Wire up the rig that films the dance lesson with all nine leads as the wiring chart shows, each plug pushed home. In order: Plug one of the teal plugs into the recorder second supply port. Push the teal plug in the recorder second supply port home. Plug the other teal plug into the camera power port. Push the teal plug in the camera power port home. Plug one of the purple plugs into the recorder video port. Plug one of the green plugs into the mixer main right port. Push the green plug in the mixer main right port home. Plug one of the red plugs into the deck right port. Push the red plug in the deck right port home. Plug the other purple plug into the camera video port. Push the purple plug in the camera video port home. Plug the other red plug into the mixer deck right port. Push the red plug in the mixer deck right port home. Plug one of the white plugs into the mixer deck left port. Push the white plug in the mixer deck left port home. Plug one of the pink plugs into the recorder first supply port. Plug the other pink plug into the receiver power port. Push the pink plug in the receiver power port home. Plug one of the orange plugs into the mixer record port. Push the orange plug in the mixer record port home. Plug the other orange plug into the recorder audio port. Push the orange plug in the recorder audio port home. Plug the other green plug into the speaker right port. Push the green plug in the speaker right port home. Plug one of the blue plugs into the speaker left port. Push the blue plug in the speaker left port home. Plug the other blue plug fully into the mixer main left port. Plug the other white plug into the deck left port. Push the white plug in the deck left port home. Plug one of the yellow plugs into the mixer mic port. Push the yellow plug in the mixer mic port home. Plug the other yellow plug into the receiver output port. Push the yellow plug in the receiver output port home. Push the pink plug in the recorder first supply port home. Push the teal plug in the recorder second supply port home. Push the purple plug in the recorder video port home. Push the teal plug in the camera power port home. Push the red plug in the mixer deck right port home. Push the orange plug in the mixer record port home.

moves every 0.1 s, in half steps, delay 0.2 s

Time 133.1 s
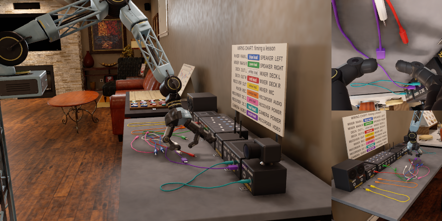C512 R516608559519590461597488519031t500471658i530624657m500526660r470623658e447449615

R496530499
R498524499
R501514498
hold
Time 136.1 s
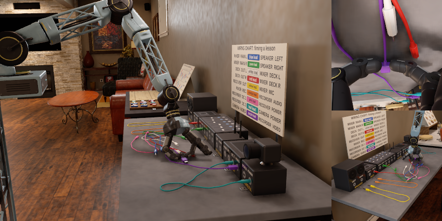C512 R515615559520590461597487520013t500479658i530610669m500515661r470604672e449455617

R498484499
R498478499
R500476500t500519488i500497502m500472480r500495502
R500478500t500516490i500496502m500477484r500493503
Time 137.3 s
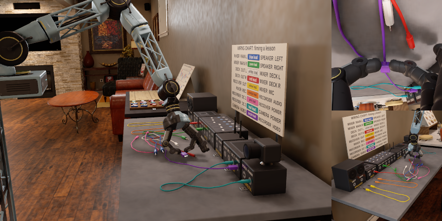C512 R515609559519590461597488520012t500478659i530595676m500514661r470594677e447450616

R503458482
R504464463
R505480445
R506494433
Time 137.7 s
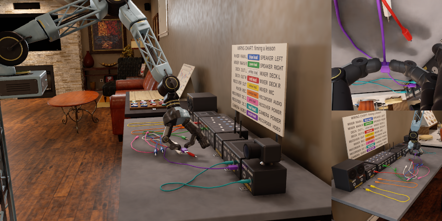C512 R516602556520590461597487520012t500478659i530594676m500514661r470594677e445443612

R508502430
R508502430
R506500429
R506500429
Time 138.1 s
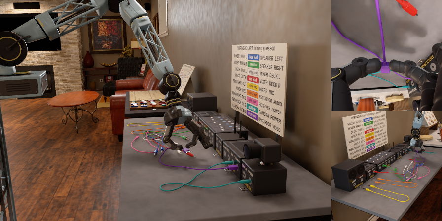C512 R517601543520590461597488520012t500478659i530594677m500514661r470594676e449443602

R508500430
R507502431
R507500431
R505500430
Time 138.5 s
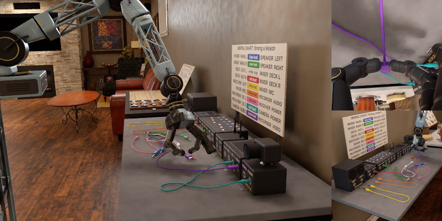C512 R519601528519590461597488520012t500478659i530594677m500514661r470594676e453443590

R506500429
R506502429500498500500
R505500430500496500500
R501498430500494500500
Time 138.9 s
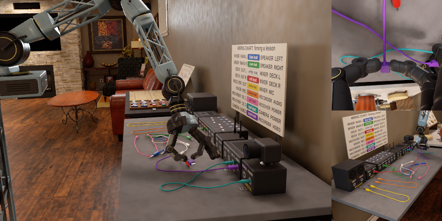C512 R520601513519590461597488520012t500478659i530594677m500514661r470594676e455444578

R499496428501490498500t500512492i500501500m500484491r500501500
R493498429501486498500t500514491m500481489
R491498430500482500500t500516490m500478487
R488496430500478500500t500517489m500476484
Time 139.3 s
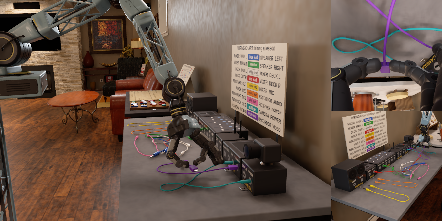C512 R520601498522590462596488526012t500478659i530594676m500514661r470594676e455443563

R488494430501476498500t500519487m500473481
R483494430501474498500t500521486m500470479
R483496430501474498500
R482496431503474500500
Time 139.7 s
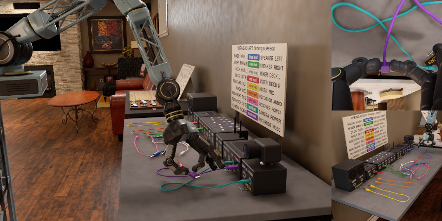C512 R518600483528590466590488541012t500478659i530595676m500514661r470595676e452440544

R482494431502472501500
R493496444500472500500
R519504477501470498500
R540510509501466498500
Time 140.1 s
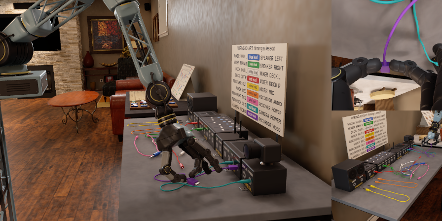C512 R515599469534590472580488558012t500479659i530595676m500514661r470595676e444438522

R544508528501460498500
R539504535503456500500
R531502532503454500500
R526502523501452498500e438534386
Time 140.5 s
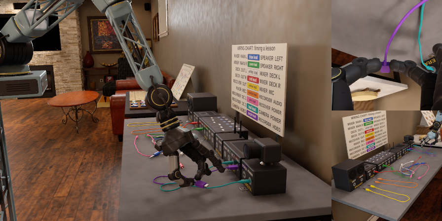C512 R523601472540590482562488577012t500479659i530595676m500514661r470595676e438441506

R523502523501452498500e436544389
R523500523503454500500e435558391
R523502523504454501500e433572394
R524504524504454498500e439584403
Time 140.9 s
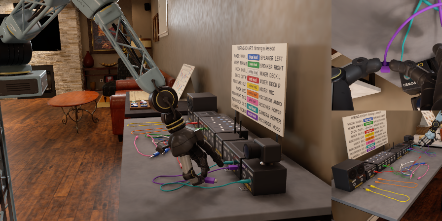C512 R529601477543590496532488594012t500479659i530595676m500514661r470595676e426450485

R530508531504454498500
R536512535503458500500
R540518538503468500500
R538522539501480498500
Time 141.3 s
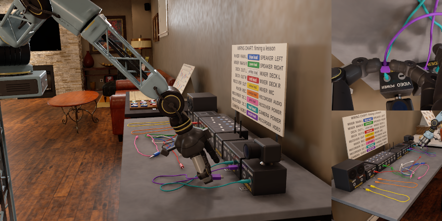C512 R535602483542590512500487599012t500479659i530595676m500514661r470595676e417467469

R532520535501488498500
R524512524t500519487i500498500m500474483r500498500
R509506511500498500500t500516489i500496502m500479487r500495502
R502500504t500512492i500495502m500484491r500494502
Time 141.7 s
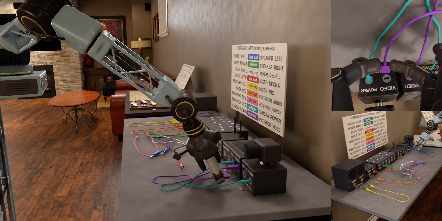C512 R542606490540590519486486598012t500479659i530595676m500514661r470595676e421477470

Rt500511492i500498501m500486492r500498501
Rt500511493i500501499r500501499
Ri500509496r500509497
R500500500i500518491r500518491
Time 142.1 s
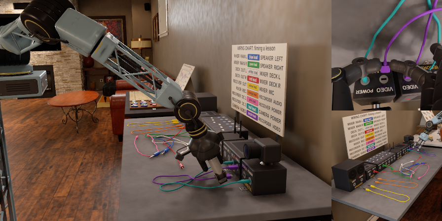C512 R543606491540590519485486598012t500479658i530591678m500515662r470590678e421477470

Ri500518490r500518490
Ri500517489r500517489
Ri500517488r500517488
Ri500514490m500485491r500513490
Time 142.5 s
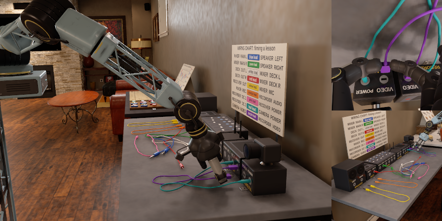C512 R543606491540590519485486598012t500479658i530608669m500515662r470607670e421477470

Ri500510492r500510492
Ri500506495r500507495
Rr500504497
hold
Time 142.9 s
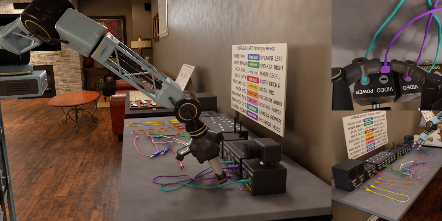C512 R543606491540590519485486598012t500479658i530623658m500515662r470622658e421477470

hold
R519494504497502500500
R537488506494504498500
R543492508494504498500
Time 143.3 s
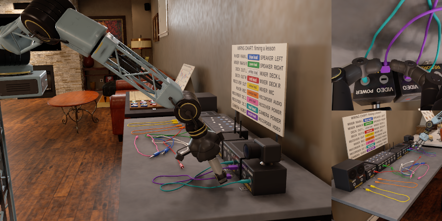C512 R544606491540590518486487598012t500479658i530626655m500515662r470625656e422477471

R534500507496504499500
R523506502
R518506503
R513504502
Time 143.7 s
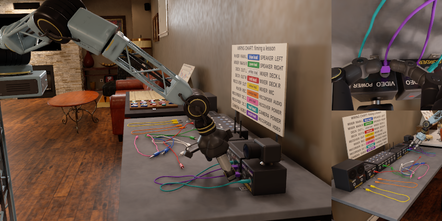C512 R552606492541590514488490599012t500479658i530626655m500515662r470625656e428477476

R512502504
hold
hold
R504500501
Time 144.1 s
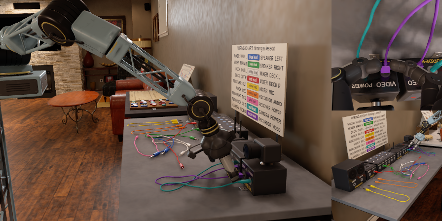C512 R553606493541590514488490599013t500479658i530626655m500515662r470625656e430479477

hold
hold
R507500500500500497500
R509500501
R513500502
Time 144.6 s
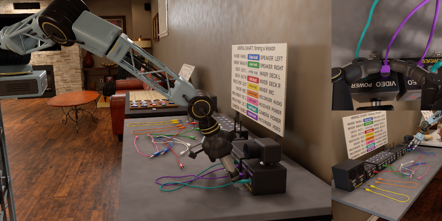C512 R554606493541590514488490599013t500479658i530626655m500515662r470625656e430479478

R513500502501500498500
R512498501
hold
Rr500501499
